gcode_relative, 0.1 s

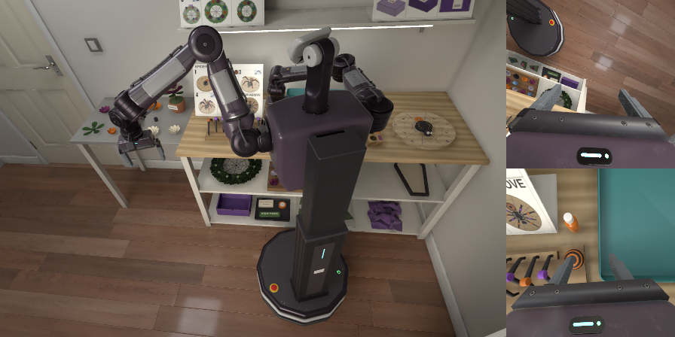R 604 -30 116, 39 -13 -91, -30 -95 1, 69. L 192 590 318, 0 0 -100, 0 100 0, 110. Base. Camera -606 296 1031, 67 -8 -74, -20 -98 -7

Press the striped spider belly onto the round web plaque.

T1 G91 G1 X5.2 Y12.5 Z-6.0
